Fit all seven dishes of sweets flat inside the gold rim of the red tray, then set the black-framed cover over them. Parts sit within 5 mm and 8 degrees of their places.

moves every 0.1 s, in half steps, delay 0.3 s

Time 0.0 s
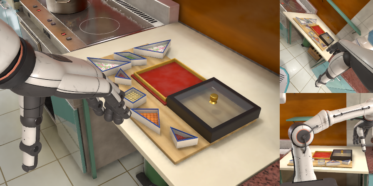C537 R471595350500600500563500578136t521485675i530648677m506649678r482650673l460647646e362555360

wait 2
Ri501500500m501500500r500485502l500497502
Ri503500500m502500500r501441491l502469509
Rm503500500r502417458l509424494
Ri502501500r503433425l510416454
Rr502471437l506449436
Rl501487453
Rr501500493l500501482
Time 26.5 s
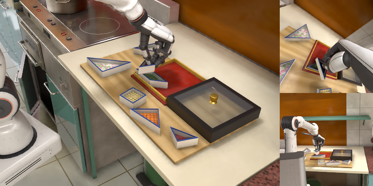C537 R515649504494600497588507547000t521556676i533575678m509576677r486561579l469560572e403555443

R516500502502464501500
R516500502502464501500
R516498502502464501500
R517498501502462501500
R517500501502462501500
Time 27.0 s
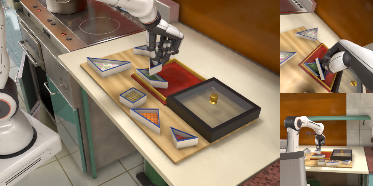C537 R520650505496600495566507575000t521556676i533575678m509576677r486561579l469560572e412557445

R514500502502464501500
R514500502500464500500
R514504502500468500500
R511510500500476500500
R507510499500486500500
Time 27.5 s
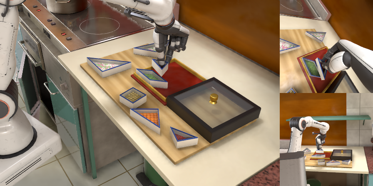C537 R524650506498600494536506593000t521556676i533575678m509576677r486561579l469560572e424561447

R503506499502494501500
R498504499502498501500
hold
hold
hold
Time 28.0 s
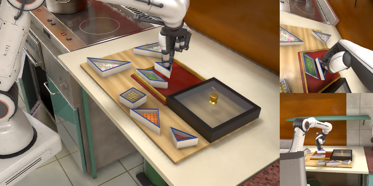C537 R527652506499600494520506598000t521556676i533575678m509576677r486561579l469560572e429563448

hold
R498500499502504501500
R499502502504506502500
R497504501502504501500
R497506501
R498508499
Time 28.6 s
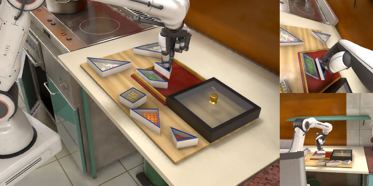C537 R527653506498600496522505597000t521556676i533575678m509576677r486561579l469560572e429563448

R498512499
R496518498
R496520498
R496520498
R498518499
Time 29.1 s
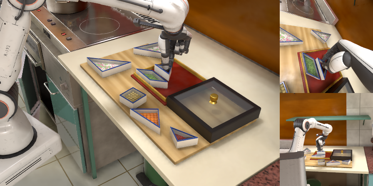C537 R527656506498600496523505597000t521556676i533575678m509576677r486561579l469560572e430563448

R496516498
R496514498
R496510498
R498506499
R498500499
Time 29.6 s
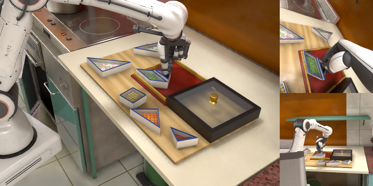C537 R526661506498600496522505597000t521556676i533575678m509576677r486561579l469560572e431564449

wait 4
R498498499t501510497i499494498m500495498
R498496499t501500500i500499500m500499500
Rt500499500i500501500m500501500
Rt500499500i500502500m500502500
Rt500499499i500502499m500502499
R498496499t500498500i500503500m500503500
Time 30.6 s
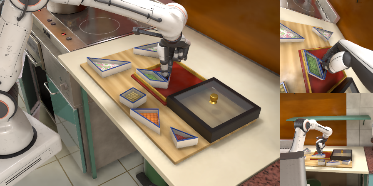C537 R526662506498600496522505597000t521555676i533576678m509576678r486561579l469560572e431564449

R498490499t500497500i500503500m500503500
R498482499i500505500m500504500r500499502l500499502
R498474499m500503500r500495505l501497507
R498470499r500499507l501498505
R492476492500504500500r500499505l501498507
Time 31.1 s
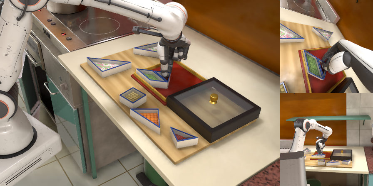C537 R526661506498600496523505597007t521552676i533580678m509580677r486561579l469560572e430563448

R485484485500508500500i501500500r500500503l500500504
R470490468500518500500t500499500r500500503l500500502
R457496452498526499500r500500503l501500502
R446498438498532499500r500500503l501500502
R441498434497534501500r500500503
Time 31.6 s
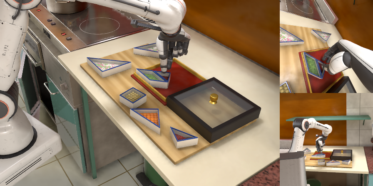C537 R523655503498600496529505595011t521551676i534583678m509583678r486558588l469557581e424561446

R435498432497536501500r500500503l500499502
R439500433496536500500
R448508442496532500500r500499502l501499501
R458512454497524501500
R474512470497516503500
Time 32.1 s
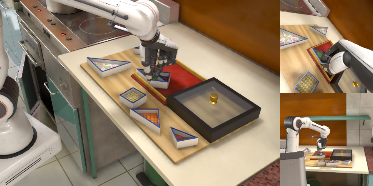C537 R509655487497600496556505583012t521550676i534583678m509583678r486558592l469556584e399555439

R486510486
R496506494497502501500
hold
R500498500
hold
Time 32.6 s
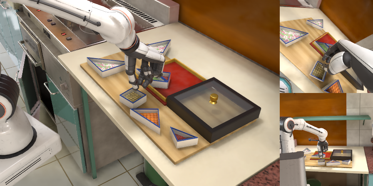C537 R501658478495600495569507572012t521550676i534583678m509583678r486557594l470555585e390555438

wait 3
R500500500
hold
R499500502
hold
R500500500
hold
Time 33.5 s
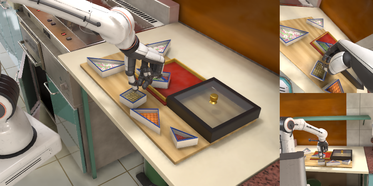C537 R501658478495600495569507572012t521550676i534583678m509583678r486557594l470555585e390555438

R501502498
R501506498
R501512498
R500518500
R500522500
R500520500
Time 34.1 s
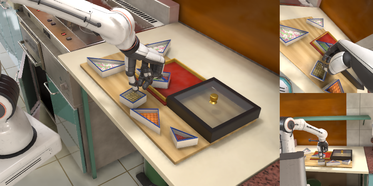C537 R501659478495600495569507572012t521550676i534583678m509583678r486557594l470555585e391555438

R500512500
R498508499
hold
hold
hold
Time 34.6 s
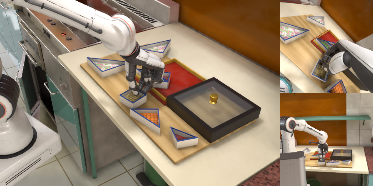C537 R502664478495600495569507572012t521550676i534583678m509583678r486557594l470555585e393555438

Rt500503500i500496500m500496500
hold
Rt500503501i500495500m500496500
Rt500503501i500495500m500496500
Rt500503500i500495500m500496500
Rt500505500i500496500m500495500
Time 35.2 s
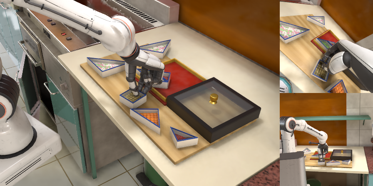C537 R501664478495600495569507572005t521553676i534579678m509579678r486557594l470555585e393555438

R500496500t500507498i499498499m500498499r500500499
R500488500t502518494i498494497m499495497r500500496l500501497
R508474506500496500500t503527489i496489495m499490494l501500496
R522462514500490500500t503527488i496487494m499487493r500500496l501501496
R541456526502482501500t503527489i497485494m499486493r500500496l501501496
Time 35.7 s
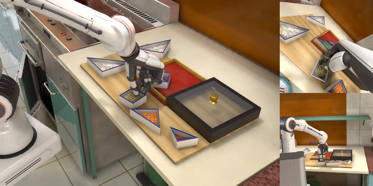C537 R501664478495600495569507572000t521555677i534576678m509576678r486557593l470556584e392555438

R563454541501474503500r500500496
R578458552500468500500r499501496l500501497
R585468557500466500500r499501496l500501497
R587480556502464501500
R589492557503464499500r500501496l500501497
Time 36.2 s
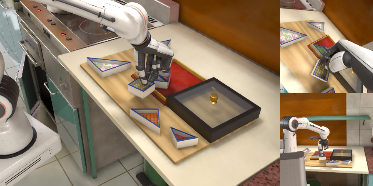C537 R513653485495600494557507582000t521557676i534575678m509576677r486557586l470557578e407556441

R580502553503468499500
R566508545503472499500r500502497l500501497
R548510531503480499500
R527508518502490496500
R508504506502496496500r499502499
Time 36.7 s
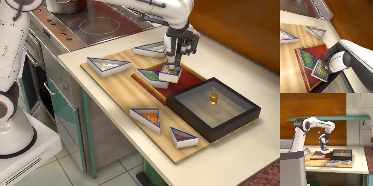C537 R536650501497600493527508596000t521557676i534575678m509576677r486558581l469559574e437567448

R499500502
hold
hold
hold
hold
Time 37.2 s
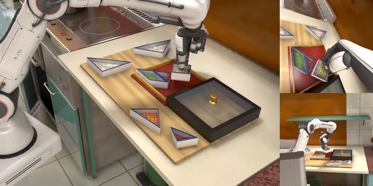C537 R541652504498600493519507598000t521557676i534575678m509576677r485561579l469559572e442570450

hold
hold
R497496497
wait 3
R494500500503504499500
R490502498507506499500
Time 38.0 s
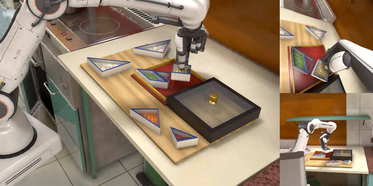C537 R541652504499600493520507598000t521557676i534575678m509576677r485561579l469559572e441570450

R493502497
R496504498
R498508499
R498512499
R496516498
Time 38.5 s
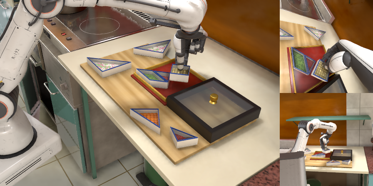C537 R540653504499600497522503597000t521557676i534575678m509576677r485561579l469559572e440569449

R496520500
R496520500
R496518498
R497514497
R495514496
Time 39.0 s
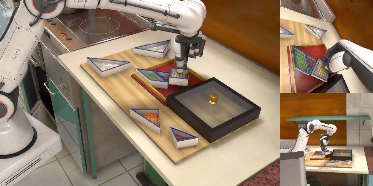C537 R540658504499600497522504597000t521557676i534575678m509576677r485561579l469559572e441569449

R495510496
R497504497
hold
R498498499
hold
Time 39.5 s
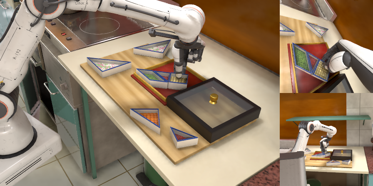C537 R539662503499600497522504597000t521557676i534575678m509576677r485561579l469559572e441569449

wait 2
R498496499t502514495i498493497m499493496
Rt500501500i500499500m500499500
Rt500499500i500501500m500501500
Rt500499500i500502500m500502500
Rt500499499i500502499m500502499
R498496499t500498500i500503500m500503500
R498488499t500495500i500505500m500505500r500498505l501498505
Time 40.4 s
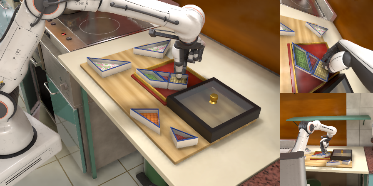C537 R540662503499600497522504597002t521554677i535577678m509577678r485561579l469559572e441569449

R498480499t500497500i499505500
R498474499i499503500r500498510l501497508
R496472500500502500500r500498507l500499505
R497476503500504500500r500501505l500500504
R496482509500508500500r500500503l501500502
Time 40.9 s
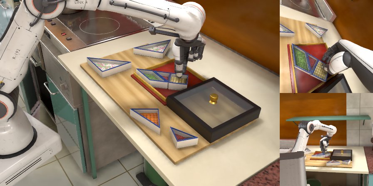C537 R540658504499600497522503597011t521550676i534583678m509583677r486559586l469557578e440569449

R494490519500516500500r500500503l501500502
R492496529500526500500l501500502
R492498536498532499500r500499502l500500502
R490498539498536499500l501499501
R489496543501538498500l501499501
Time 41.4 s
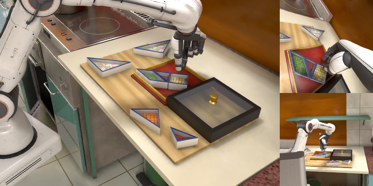C537 R539655508498600497535504594011t521550676i534583678m509583677r486558593l469556583e436567450

R489498543501538498500
R491498542498536499500
R491498542498536499500
R491496542499538497500
R491496542499538497500
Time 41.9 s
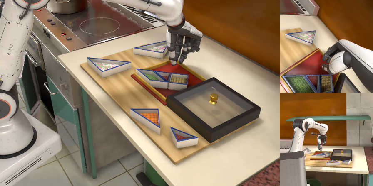C537 R537655519496600497565505576011t521550676i534583678m509583677r486557594l470555585e430564453

R491498542501536498500
R491498542500538500500
R489500541498538499500
R491498542498538499500
R491498542498538499500
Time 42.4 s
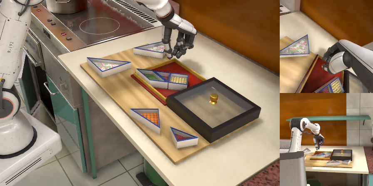C537 R535655531495600498587506549011t521550676i534583678m509583677r486557594l470555585e426564458

R491498542498538499500
R491500542500538500500
R492498540500536500500
R492498540500536500500
R491498542500538500500
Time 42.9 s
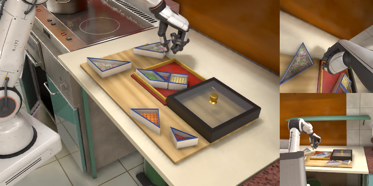C537 R533655543494600500599506515011t521550676i534583678m509583677r486557594l470555585e428567467

R491500542499538502500
R489502541499536502500
R492508536497530501500
R493512527498524499500
R496512516500516500500
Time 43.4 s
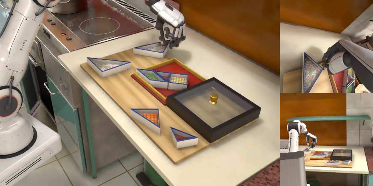C537 R531655554493600502598507480011t521550676i534583678m509583677r486557594l470555585e432574479

R498508506
R500504500499502502500
R498502499
hold
hold
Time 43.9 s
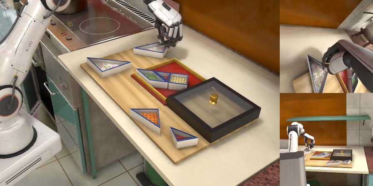C537 R530658559494600502594507467011t521550676i534583678m509583677r486557594l470555585e434580485

hold
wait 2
R499504497503498499500
R501510498
R500516496502500501500
R499522497
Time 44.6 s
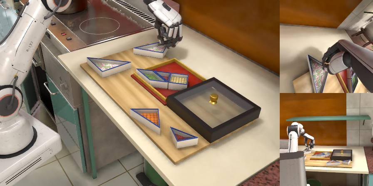C537 R530658559494600503594507468011t521550676i534583678m509583677r486557594l470555585e434580485

R499522497
R501516498
R499510497
R499506497
hold
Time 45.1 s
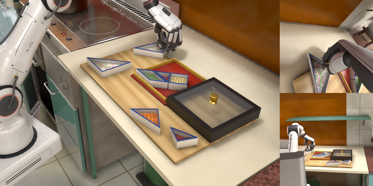C537 R530664559493600503594508468011t521550676i534583678m509583677r486557594l470555585e434580485

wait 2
Rt500504500i500496500m500496500
hold
Ri500496500m500496500
Rt500504500i500496500m500496500
Ri500496500m500496500
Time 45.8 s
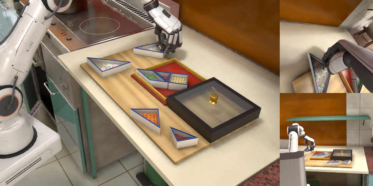C537 R530665559493600503594507468006t521553676i534580678m509580678r486557594l470555585e435580485

Rt500499500i500495500m500499500
Rt501506498i499498499m500498499r500500499l500500499
Rt502520492i498492496m499492495r500500496l500501497
Rt504533486i497488494m499486492l501500496
Rt504534485i496485493m498485492r500500496l501501496
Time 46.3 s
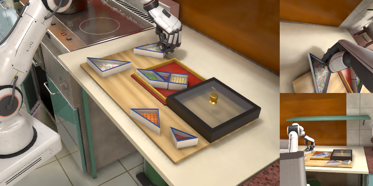C537 R530665559493600503594507468001t521554677i534576678m509577678r486557594l470555585e435580485

R498492499t504532486r500500496l501501496
R499486497r500500496
R499476491500498500500r500501496l500501497
R500466478r500501496l500501497
R502458458500496500500
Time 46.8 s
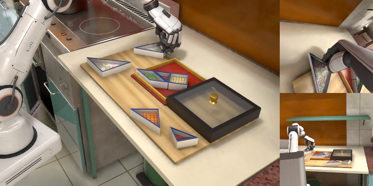C537 R530664559493600503594507468000t521557675i533576677m507576677r486557588l470557579e434580485

R505454435500494500500r500501496l500501497
R506456418502492501500
R508462408502492501500
R508474402499492502500t504532486i497484493r499502498l500501499
R508488404499492502500
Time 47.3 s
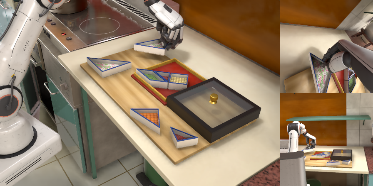C537 R531654548494600503596507471000t521557675i532576677m507576677r486558582l469558574e430571475

R506498412500492500500
R504504428498492499500r500502499
R503508447
R501508472
R499504487500500500500
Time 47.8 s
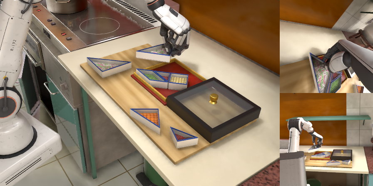C537 R533651523493600503598508480000t521557675i533576677m507576677r486560580l469560573e423563460

hold
hold
hold
hold
hold
